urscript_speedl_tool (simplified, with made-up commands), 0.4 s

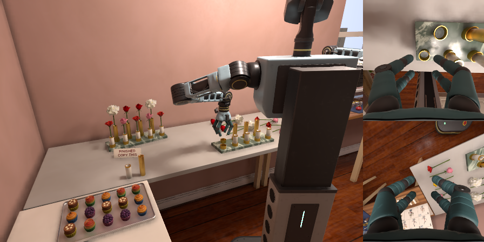R 866 306 1308, 0 100 0, -100 0 3, 32, tips 19 -24 131, 19 24 131, -19 24 131, -19 -24 131. L 231 521 1172, 0 100 -2, 93 1 38, 37, tips 18 27 131, 19 -27 131, -19 -27 131, -19 27 131. Base. Camera 1442, -1 35 94, 100 3 0

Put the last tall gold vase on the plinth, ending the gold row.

right: speedl(in_tool([0.000, 0.001, 0.000, 0.00, 0.00, 0.00]), a=5)
right: rq_move(182)
right: set_thumb([0.000, 0.000, 0.000])
right: set_index([0.000, 0.000, 0.000])
right: set_middle([0.000, 0.000, 0.000])
right: set_ring([0.000, 0.000, 0.000])
left: speedl(in_tool([0.015, -0.235, -0.001, 0.02, -0.03, -0.36]), a=5)
left: rq_move(170)
left: set_thumb([0.000, 0.000, 0.000])
left: set_index([0.000, 0.000, 0.000])
left: set_middle([0.000, 0.000, 0.000])
left: set_ring([0.000, 0.000, 0.000])
set_base([0.000, 0.000, 0.000])
